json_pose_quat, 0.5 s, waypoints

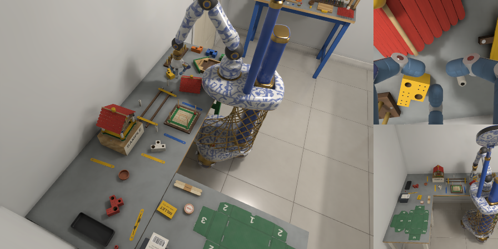R 405 10 92, 0 1 -100, 81 58 1, 28, tips 0 -22 132, 19 11 133, -19 11 132. Base. Camera 140 1222 1183, 9 -59 -80, -98 -19 3
{"arm": {"position": [0.405, 0.010, 0.092], "rotation": [0.000, -0.458, -0.889, -0.004], "gripper": 0.028, "thumb": [0.000, -0.022, 0.132], "index": [0.019, 0.011, 0.133], "middle": [-0.019, 0.011, 0.132]}, "base": [0.000, 0.000, 0.000]}

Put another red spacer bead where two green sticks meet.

{"arm": {"position": [0.411, -0.183, 0.077], "rotation": [0.002, -0.699, -0.715, -0.005], "thumb": [0.000, -0.021, 0.132], "index": [0.019, 0.010, 0.132]}}
